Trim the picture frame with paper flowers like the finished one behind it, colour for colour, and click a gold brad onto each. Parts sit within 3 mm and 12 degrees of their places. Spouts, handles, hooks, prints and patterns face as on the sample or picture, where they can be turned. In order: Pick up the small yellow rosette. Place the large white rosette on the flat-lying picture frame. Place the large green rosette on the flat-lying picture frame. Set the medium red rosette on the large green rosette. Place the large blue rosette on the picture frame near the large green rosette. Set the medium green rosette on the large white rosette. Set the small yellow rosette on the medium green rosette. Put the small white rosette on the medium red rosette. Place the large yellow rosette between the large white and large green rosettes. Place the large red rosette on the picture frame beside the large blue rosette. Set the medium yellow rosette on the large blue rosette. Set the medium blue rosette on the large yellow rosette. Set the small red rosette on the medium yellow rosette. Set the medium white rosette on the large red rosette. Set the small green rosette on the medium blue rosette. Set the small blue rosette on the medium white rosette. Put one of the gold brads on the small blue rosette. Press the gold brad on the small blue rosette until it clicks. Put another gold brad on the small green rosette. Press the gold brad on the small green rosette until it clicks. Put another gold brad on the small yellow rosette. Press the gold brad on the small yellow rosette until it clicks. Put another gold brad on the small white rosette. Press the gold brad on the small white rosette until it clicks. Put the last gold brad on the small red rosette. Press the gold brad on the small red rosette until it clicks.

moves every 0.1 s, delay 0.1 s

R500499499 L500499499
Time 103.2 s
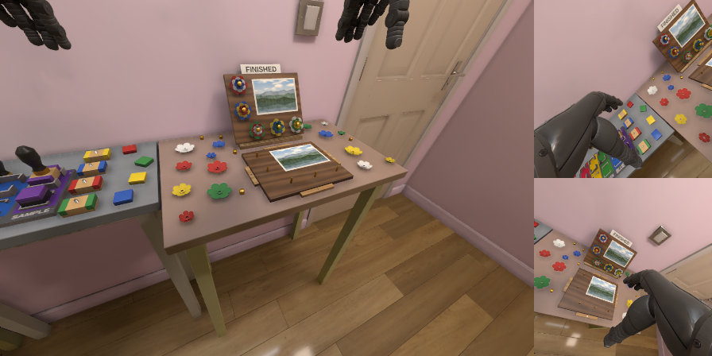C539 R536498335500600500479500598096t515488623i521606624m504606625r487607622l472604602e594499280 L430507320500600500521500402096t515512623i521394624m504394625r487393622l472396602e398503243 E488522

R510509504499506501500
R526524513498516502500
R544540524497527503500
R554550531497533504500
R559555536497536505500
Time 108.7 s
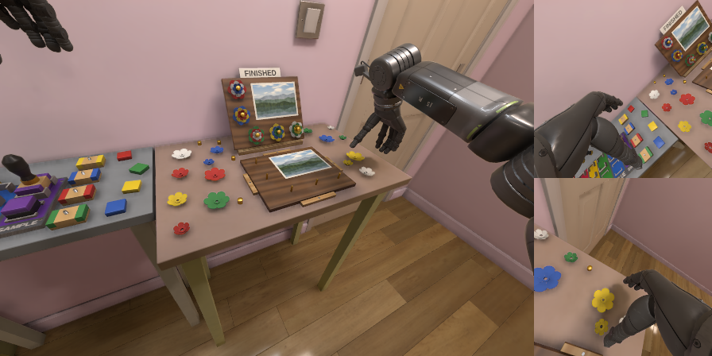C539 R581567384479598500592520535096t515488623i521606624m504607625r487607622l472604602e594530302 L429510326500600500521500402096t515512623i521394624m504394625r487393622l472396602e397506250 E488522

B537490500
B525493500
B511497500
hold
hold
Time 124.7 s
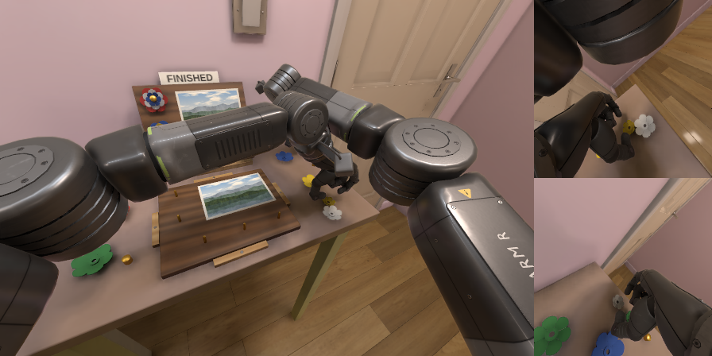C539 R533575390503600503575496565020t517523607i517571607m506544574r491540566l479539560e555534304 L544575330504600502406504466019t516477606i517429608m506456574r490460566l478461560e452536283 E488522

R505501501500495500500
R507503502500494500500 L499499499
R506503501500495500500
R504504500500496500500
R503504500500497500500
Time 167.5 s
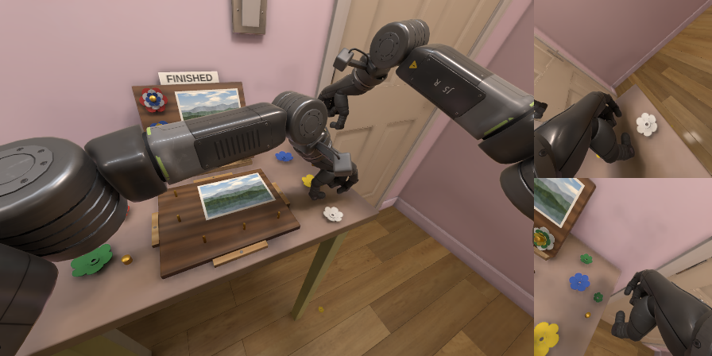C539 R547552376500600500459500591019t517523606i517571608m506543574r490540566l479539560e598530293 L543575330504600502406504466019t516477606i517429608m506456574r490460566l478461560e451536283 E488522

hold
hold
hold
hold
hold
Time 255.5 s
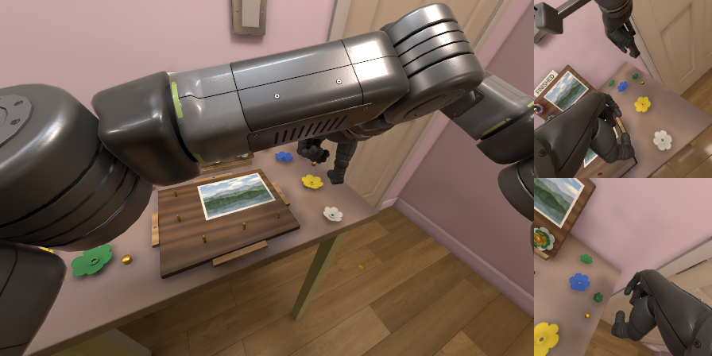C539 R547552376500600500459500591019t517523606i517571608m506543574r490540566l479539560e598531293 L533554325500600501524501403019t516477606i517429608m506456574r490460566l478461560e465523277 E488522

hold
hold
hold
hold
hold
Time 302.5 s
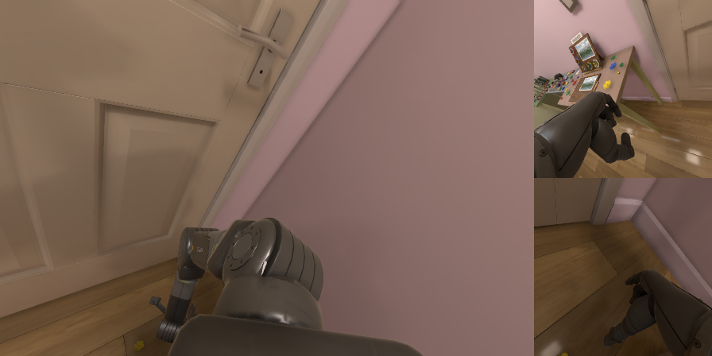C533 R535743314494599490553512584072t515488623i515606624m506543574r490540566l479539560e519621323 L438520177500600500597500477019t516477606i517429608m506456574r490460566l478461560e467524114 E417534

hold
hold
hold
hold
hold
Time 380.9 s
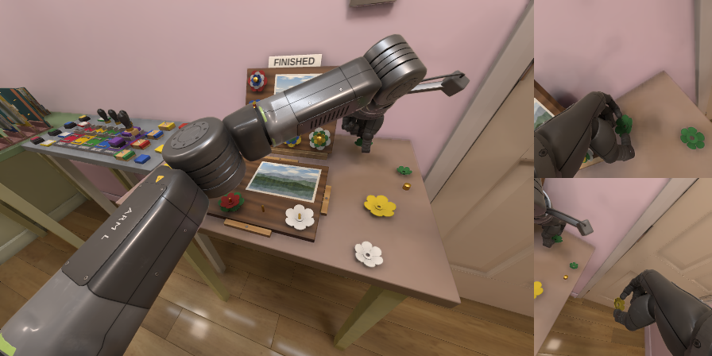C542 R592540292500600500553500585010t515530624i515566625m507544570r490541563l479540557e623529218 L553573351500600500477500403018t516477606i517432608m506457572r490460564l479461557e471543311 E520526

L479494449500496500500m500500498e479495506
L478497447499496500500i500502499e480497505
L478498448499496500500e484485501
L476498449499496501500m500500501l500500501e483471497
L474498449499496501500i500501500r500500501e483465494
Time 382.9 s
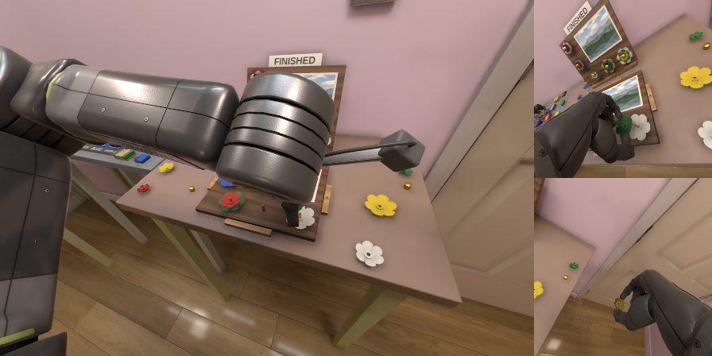C542 R592540292500600500553500585010t515530624i515566625m507544570r490541563l479540557e623528218 L506570307500600500496500400018t516478607i517433608m506457573r490460565l479461558e429518306 E520526

L500500499
L503502499
L505503499
L505504500
L504504500
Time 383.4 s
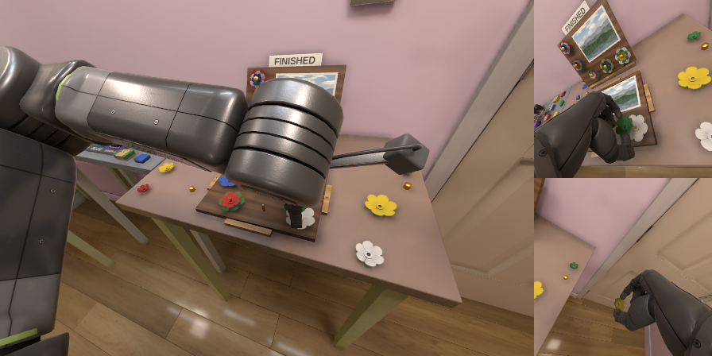C542 R592540292500600500553500585010t515530624i515566625m507544570r490541563l479540557e623528218 L507572307500600500496500400018t516478607i517433608m506457573r490460565l479461558e432519307 E520526

L503505499
L502505499
L500505499
L499505499
L499505499
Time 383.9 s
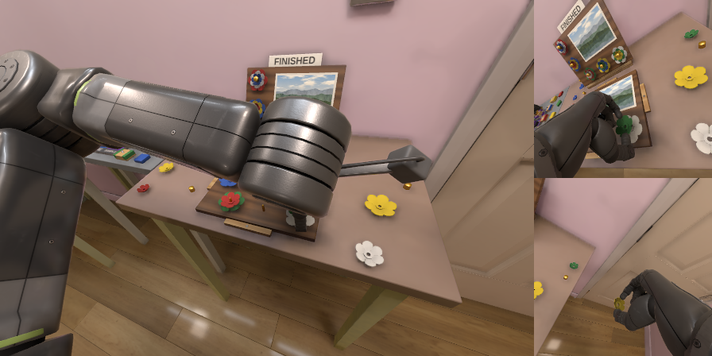C542 R592540292500600500553500585010t515530624i515566625m507544570r490541563l479540557e623528218 L509575306500600500496500400018t516478607i517433608m506457573r490460565l479461558e433520308 E520526

L499505500i500500499
L499506500i500501500
L499506499t500501500i500499500
L499505499t500502500i500498500
Lt500503500i500497500
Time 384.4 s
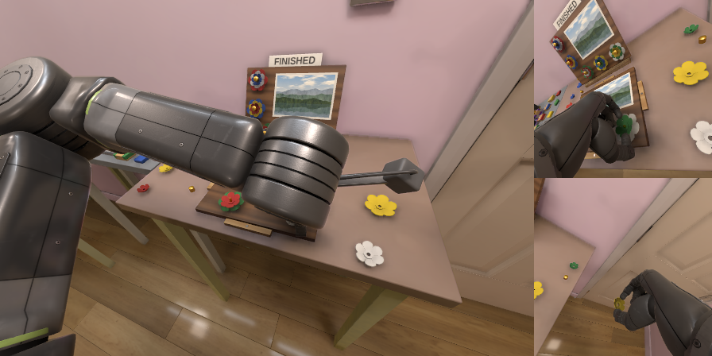C542 R592540292500600500553500585010t515530624i515566625m507544570r490541563l479540557e623528218 L509578307500600500496500400020t516479607i517431608m506457573r490460565l479461558e434522309 E520526

Lt499503500i499497500
R497499500 L499496499t499504500i499493500
R494500500 L499493499t500501500m500500501l500500501
R488502501500499500500 L495487501t500502501i499494500r500500501e492495497
R480505502 L488482505500502500500t499504503i499495503e481494494
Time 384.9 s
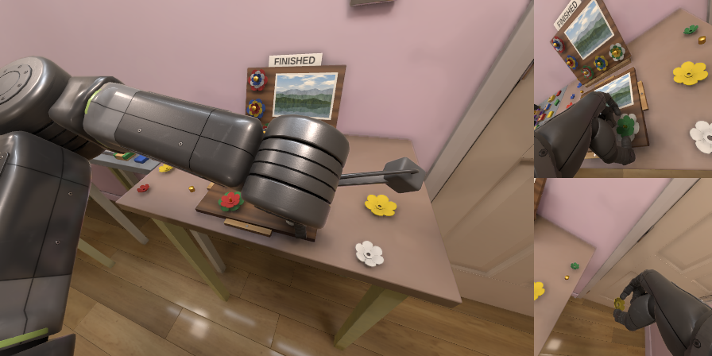C542 R590540292500600500553500585010t515530624i515566625m507544570r490541563l479540557e623528219 L508576307500600500496500400027t516483607i516423608m506457574r490460565l479461559e433521308 E520526

R471508503 L478479510500505500500i499496503e467498492
R463510504500499500500e490489515 L466480515500507500500e452506490
R457512506e487486518 L458481520500508499500e442513486
R453514506501499500500 L453483522500509499500e441518481
R451515507500499500500 L452483522500510500500
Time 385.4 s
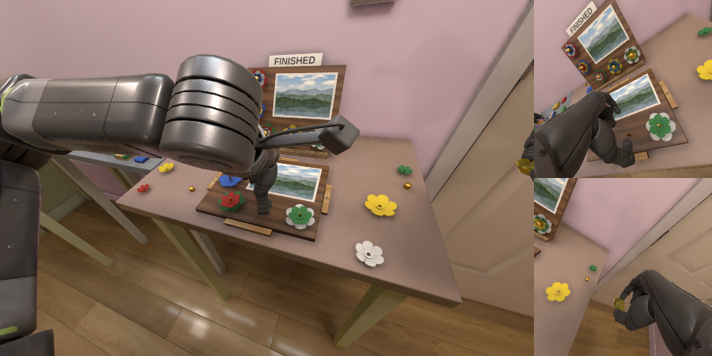C542 R571546295500600500551500586010t515530624i515566625m507544570r490541563l479540557e617523228 L491566315501600500484500401033t515486610i515419611m506457574r490460566l479461559e408524302 E520526

R451515506500499500500 L452483522500510500500
R451515506500499500500e475486529 L452483523500510500500
R452515506500498500500e472482525 L453484522500510500500
R452514506e469485527 L454483521501510501500
R453515506500499501500e468491529 L456483520501509501500
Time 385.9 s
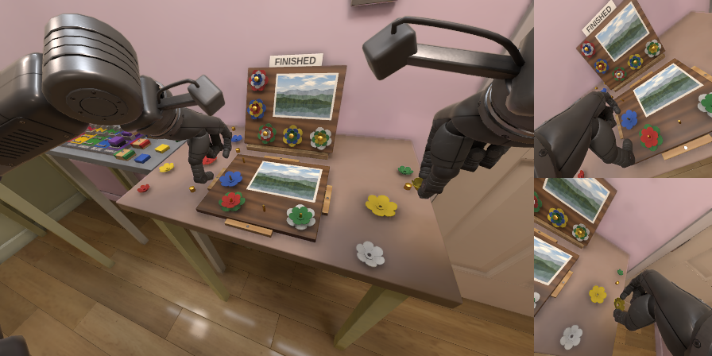C542 R546555299501600500550500587010t515530624i515566625m507544570r490541563l479540557e604516243 L467558327501600500466500406033t515486610i515419611m506457574r490460566l479461559e385536288 E520526

R453515506500499501500 L461486519500508500500
R453515506 L468487516500507500500
R454515506501499500500 L477491511501505501500
R457514506501498500500 L485494506501503501500
R463511504 L493496502500502500500
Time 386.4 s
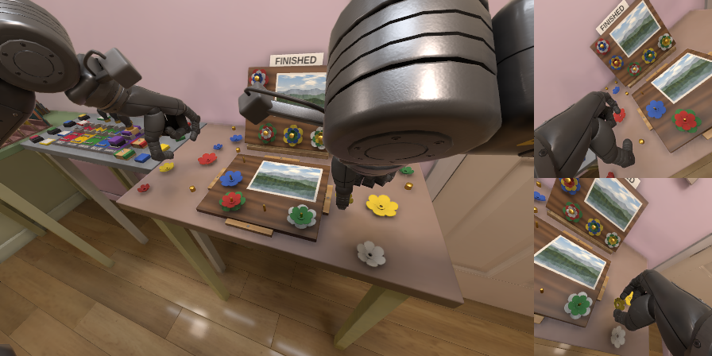C542 R522563303501600500548500588010t515530624i515566625m507544570r490541563l479540557e586514257 L452553335500600500456500410033t515486610i515419611m506457574r490460566l479461559e379541282 E520526

R469509503 L498497500
R478506502
R486504501
R493501500
R498500499
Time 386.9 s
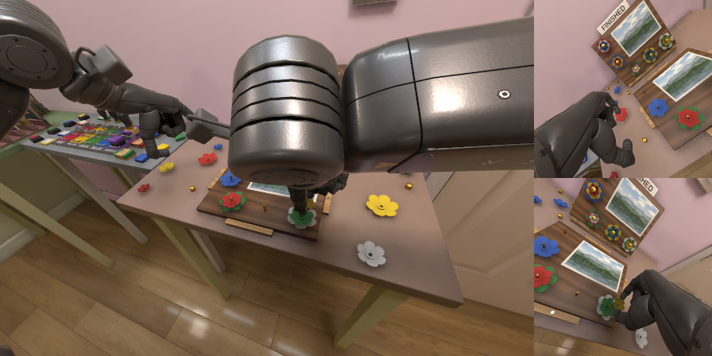C542 R511566305500600500547500588010t515530624i515566625m507544570r490541563l479540557e576514262 L451553335501600500456500410033t515486610i515419611m506457574r490460566l479461559e379542282 E520526

hold
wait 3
R501499498 L502498498
hold
hold
R501498499
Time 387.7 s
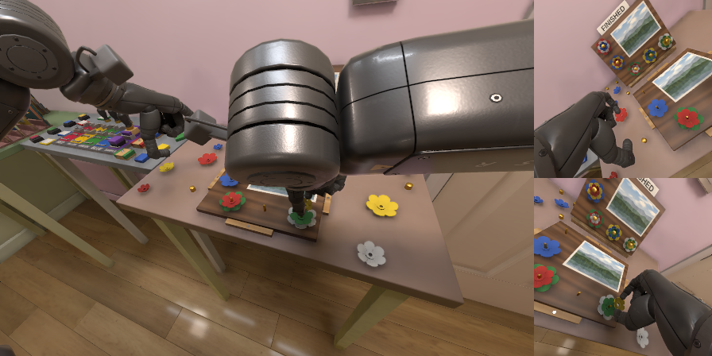C542 R511567305500600500547500588010t515530624i515566625m507544570r490541563l479540557e576514262 L452553335501600500456500410033t515486610i515419611m506457574r490460566l479461559e379541282 E520526

hold
hold
R505499498i501499500r500500499 L504500497500501500500t501496497i501505497
R510499496t500502499 L509501495500502500500t500498500i500502500m500500499r500500499
R518499494 L516504492500504500500t501499498i501501497m500499500r499500500
R526498492i500499500 L523506488501505500500t501500500i500499500r499500500
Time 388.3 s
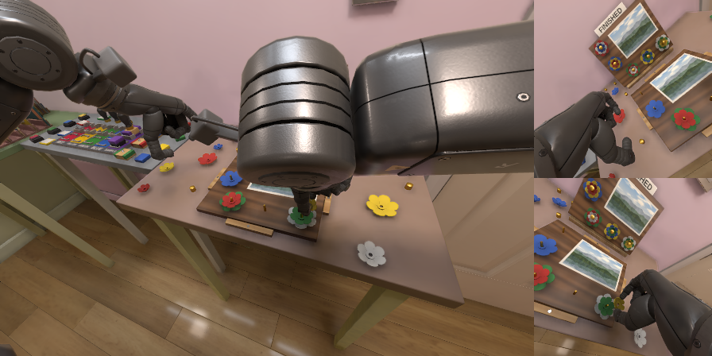C542 R514566304500600500547500588010t515530624i516566625m507544570r490541562l479540557e578515262 L454554334501600500454500411030t515484608i516422610m506457574r490460566l479461559e380541282 E520526

R536498490 L532509483501507501500t500499499i500501499m500500499r500500499l500500499e507494508
R545497488 L539511480500509500500t500501500i499500500m500500501r501500500l500500501e511491511
R550497487 L544513478500511500500t500499500i500501499m500500499r500500499l500500499e516490515
R552498486i500498500 L546514477500511500500m500500498r500499498e518492518
R551498487 L546514476500512500500m500500497l500500498e522491520
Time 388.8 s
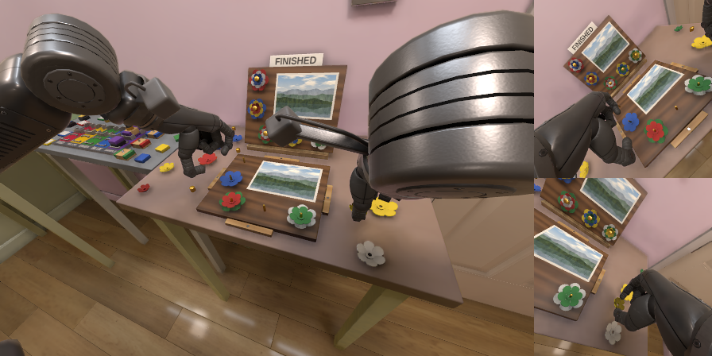C542 R537566298500600501547500588009t515531623i516566625m507544570r490541562l479540557e600518249 L475560324500600500439500420029t516484608i516423608m506456573r490460565l478461558e386537289 E520526

R548497487 L546514476500512500500t500500499i500501500m500500501r500500502l501500501e526490521
R540497489 L546514476500511499500t500501500i500502499r500501502e528490521
R531499491 L546515477500511499500t499500500m500500501r500501500l501500500
R521498494 L544514478500511500500t500499499i500501500m500500501r500500501l500500501
R513499496 L540514479500510500500t500498499i500501500m500501500r500499500l500500499
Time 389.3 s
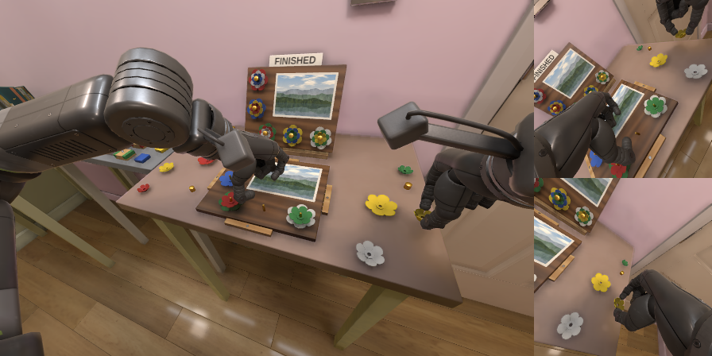C542 R556565293500600500547500588009t515531623i516566625m507544570r490541562l479540557e614523235 L498568312500600500424500435028t515483607i516425607m506456573r490460565l479461559e401532301 E520526

L533514483500508499500t501499499i500499500m500500501r500500501l500500501
L525513487500506499500
R499499499 L515511492500504500500e514499507
L507508495
L502507497
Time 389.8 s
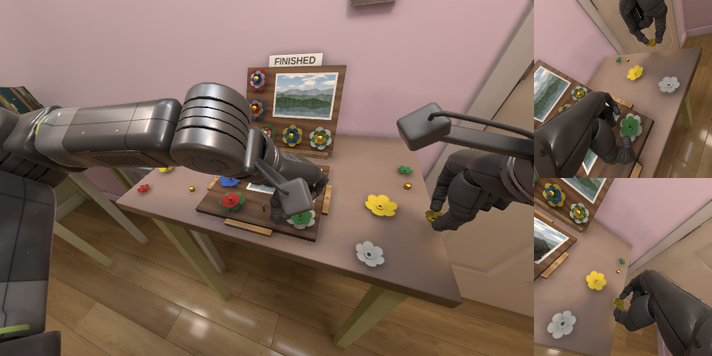C542 R557565293500600500547500588009t515531623i516566625m507544570r490541562l479540557e615524233 L509575307500600500418500442027t516482606i516424607m506456574r490460566l479461560e411531306 E520526

L500508499
L500507500
L500505500t500498500i500502501
L500503499t500495500i500505501
hold
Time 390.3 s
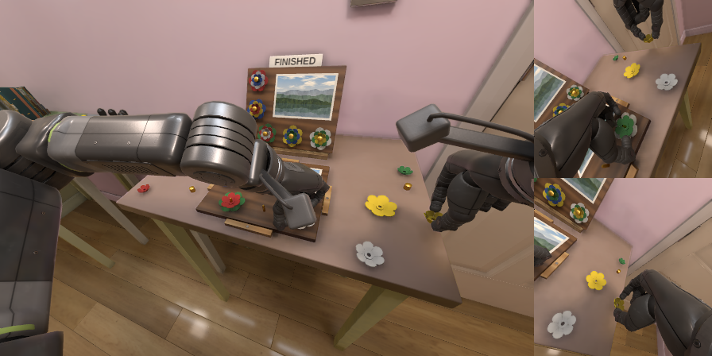C542 R557566293500600500547500588009t515531623i516566625m507544570r490541562l479540557e615524233 L510579307500600500418500442024t516480606i516426608m506456574r490460566l479461560e412534307 E520526

L499500499i501504500
Lt500501500i500502499m500500499r500500499l500500499
Lm500500498r500499498l500500498
Rt501500501 Lt500501500m500500497r500500497l500500498
L500498499500502500500t500499500i500501500m500500497r500500498l500500498
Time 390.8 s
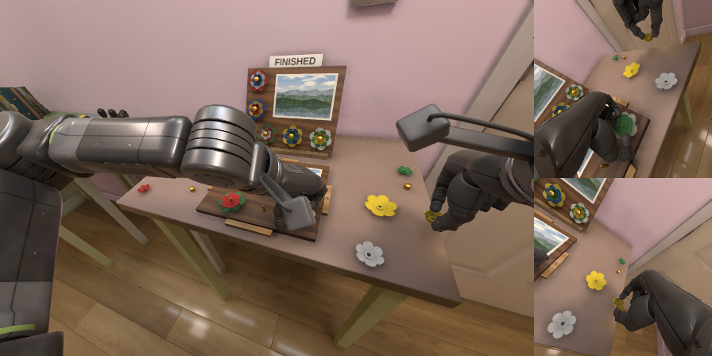C542 R557566293500600500547500588009t515530624i516566625m507544570r490541562l479540557e615524233 L510579307500600500418500442021t516479606i517430607m506456572r490460564l479461558e411534307 E520526

Rt501501500 L500498499500504500500t500498500i500500501m500500502r500500502l500500502
Rt500503500i500498500 L500498499500507500500i500501500m500500502r500500502l500500502
L500499499500510500500t500498500i500502500m500500501r500499500l501500500
L500499499500512499500m500500498r500499498
L500499499500511499500m500500497r500500497l500500498
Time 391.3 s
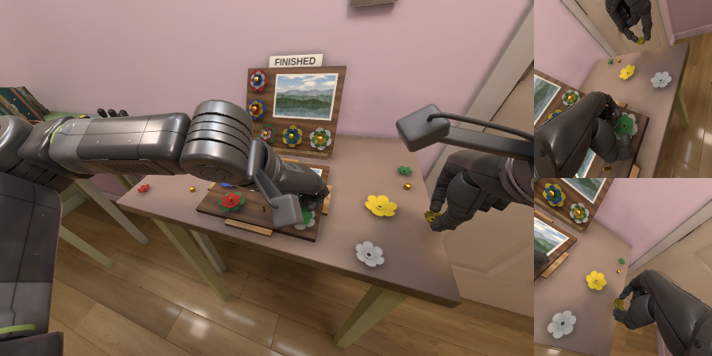C542 R557566293500600500547500588008t516531624i516565625m507544570r490541562l479540557e615524233 L510579307500600500411500454018t516477607i517431608m506456572r490459564l479461558e410536307 E520526

Rr500500501 L500499499500507500500
Rm500500501 Lr500500499
Rt500501500l500499501 L500500499m500500501r500500501
Rm500500502r500500501 Lt500501500i500499500l501500501
Lt500502500i500498500
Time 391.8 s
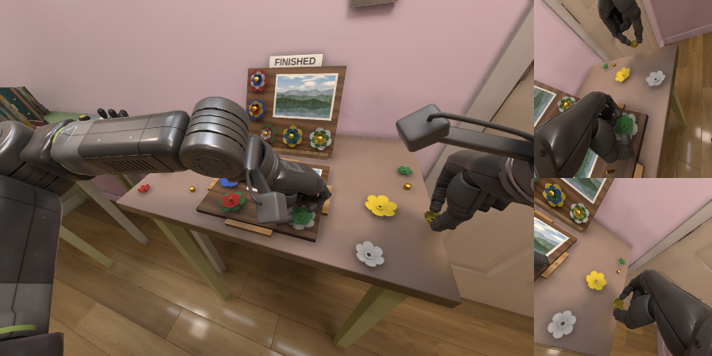C542 R557566293500600500547500588008t516531625i516565625m507544571r490541563l479539557e615524233 L510579307500600500408500460018t516477607i517431608m506456571r490460563l479461557e409537307 E520526

Lt500503500i500497500
Rr500500501 Lt500503500i500497500
Rl500500501 Lt499504500i499495500m500500501r500500501
Rt499500500m500500501 Lt500503500m500500502l500500501
Ri499499500 Lm500500502r500500502
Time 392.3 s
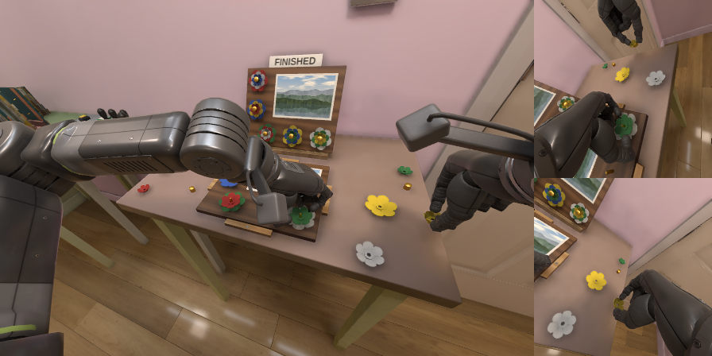C542 R557566293500600500547500588008t516531625i516565625m507544572r490541564l478539558e615524233 L510579307500600500409500460026t516482607i516425608m506456572r490460564l479461558e409537307 E520526

Li500499500l500500501
Lm500500501
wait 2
L500498499
L500497499
L500493499
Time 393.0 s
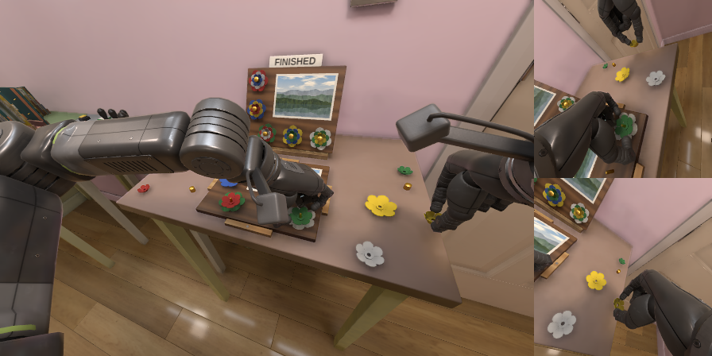C542 R557566293500600500547500588009t515531625i515565626m507544573r490541565l478539558e615524233 L510579307500600500409500460027t516482607i516424608m506456574r490460566l479461559e409537307 E520526

L500490499
L500491499
hold
hold
hold
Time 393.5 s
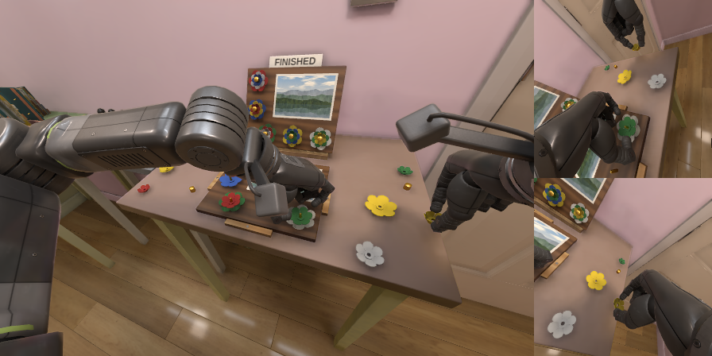C542 R557566293500600500547500588009t515531625i515565626m507544573r490541565l478539558e615524233 L510576307500600500409500460027t516482607i516424608m506456574r490460566l479461559e409536306 E520526

Rt500501499
hold
L499500500
R499499499
hold
hold
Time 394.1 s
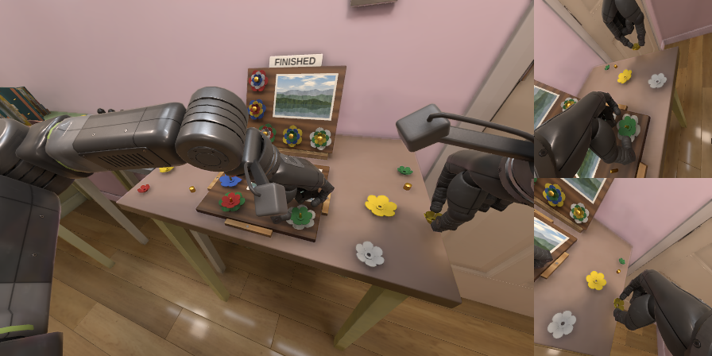C542 R557566293500600500547500588009t515531624i515565626m507544573r490541565l478539558e615524234 L510576307500600500409500460027t516482607i516424608m506456574r490460566l479461559e409536306 E520526

hold
L499502499500494500500
L499504499500489500500e503495500
L500505498500492500500e503495500
R500498499 L500504498t500497500i500503500
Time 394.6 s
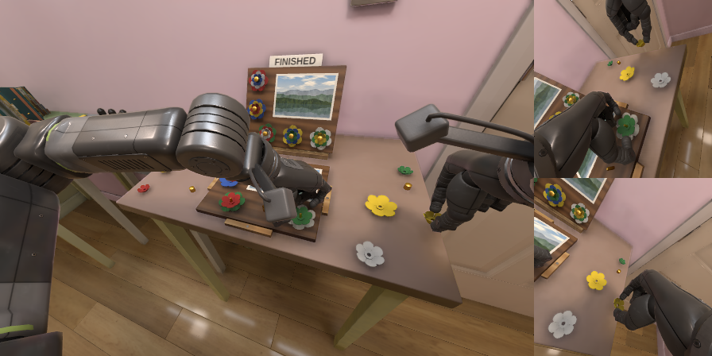C542 R557566293500600500547500588009t515531624i515565626m507544573r490541565l478539558e615524234 L509578307500600500413500451027t516482607i516424608m506456574r490460566l479461559e410534306 E520526

L500503499t500495500i500505500
Li501505500
L500500499
L500500499i500502500
Lt501499500
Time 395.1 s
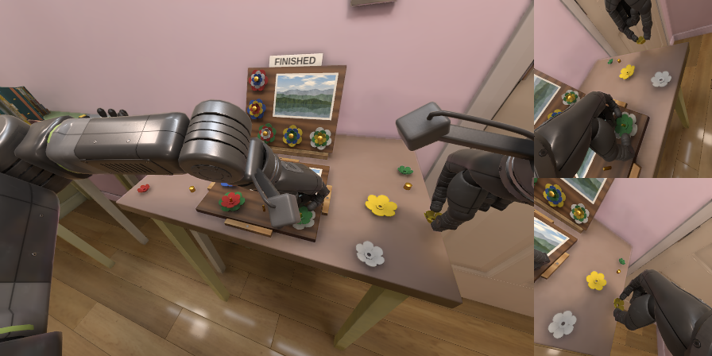C542 R557565293500600500547500588009t515531624i515565626m507544573r490541565l478539558e615524233 L509579307500600500413500451020t516478607i517430608m506456574r490460566l479461559e410535306 E520526

Lt500503500
Lt500502499i500502499m500500498r500500498l500500499
Lt500499499i501503499m500500497l500500498
L500497499i500502500r500500497
L500495499i500502500m500500498l500500498
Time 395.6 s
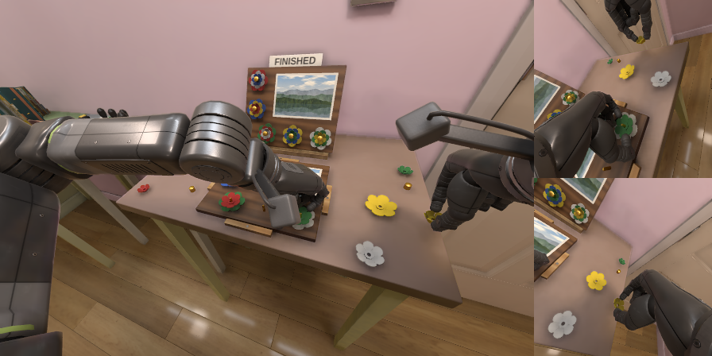C542 R557565293500600500547500588009t515531624i515565626m507544573r490541565l478539558e615524233 L509579307500600500413500451019t517478606i517432607m506456571r490460564l479461557e410535306 E520526

L500495499i500502500
L500495499
L500496499500505500500i500502500
L500497499500510500500t500499500
L499498500500514500500
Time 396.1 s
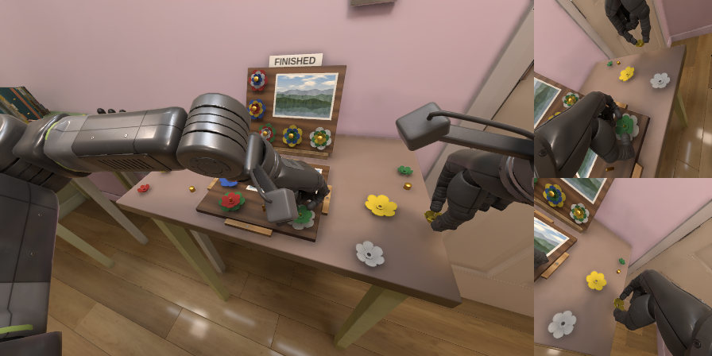C542 R557565293500600500547500588009t515531624i515565626m507544573r490541565l478539558e615524234 L510577306500600500410500457017t517477606i517434607m506456570r491460562l478461556e409535306 E520526

L499499499500515500500l501500501
L500499499500514500500m500500501r499500501
L500499499500512499500
L500499499500507500500r500500501l500500501
L500499499500503500500m500500501r500500501
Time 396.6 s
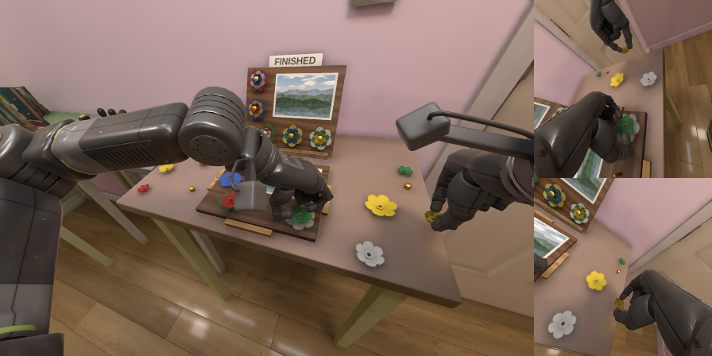C542 R557565293500600500547500588009t515531624i515565626m507544573r490541565l478539558e615524233 L510577307500600500403500477016t517477606i517434608m506456571r490460563l479461557e408538306 E520526

L500499499
Lm500500501
Lm500500501
hold
L500501499r500500501l500500501
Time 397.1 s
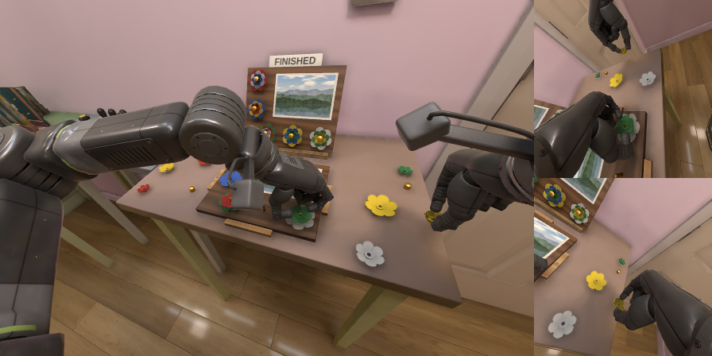C542 R557565293500600500547500588009t515531624i515565626m507544573r490541565l478539558e615524233 L510577307500600500402500478016t517477606i517434608m506457572r490460564l479461558e408539306 E520526

L500501499501501500500t500501500i500499500m500500501
L500501498t500503500i500496500
Lt500505501i499492500m500500502r500500501
L499500499i499492500l501500501
hold
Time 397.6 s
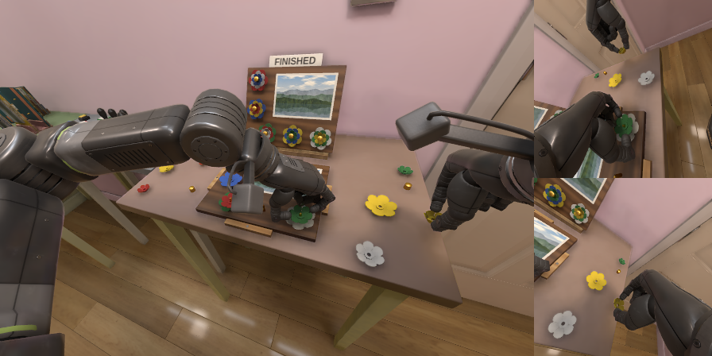C542 R557565293500600500547500588009t515531624i515565626m507544573r490541565l478539558e615524233 L510578306500600500402500479024t517481607i517427608m506457574r490460566l479461559e408539306 E520526

L500499499t499506503i499493503
L500498499i499494503
hold
hold
hold
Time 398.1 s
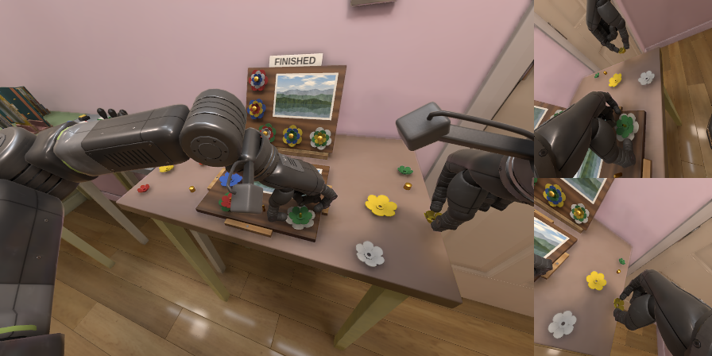C542 R557565293500600500547500588009t515531624i515565626m507544573r490541565l478539558e615524233 L509578306500600500402500479034t516487610i515419611m506457574r490460566l479461560e408539306 E520526

L500498499
L500495499
L500494499500497500500
L500495499500491500500
L500497499500486500500e501489498
L499498500500483500500
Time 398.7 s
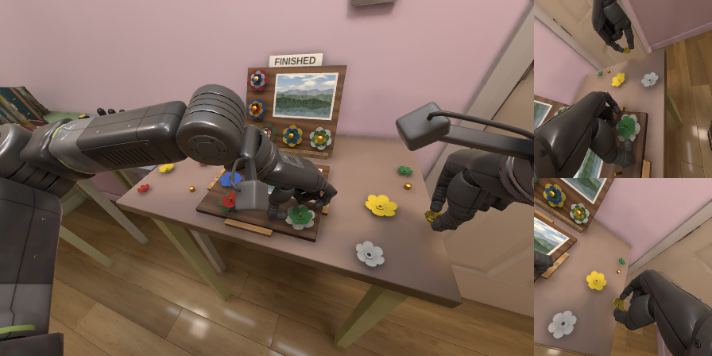C542 R557565293500600500547500588009t515531624i515565626m507544573r490541565l478539558e615524233 L510576306500600500405500468034t516487610i515419611m506457574r490460566l479461560e408536306 E520526

L499498499500481500500
L500499499500480500500
L500499499500480500500
L499499499500481500500
L499499499501485500500
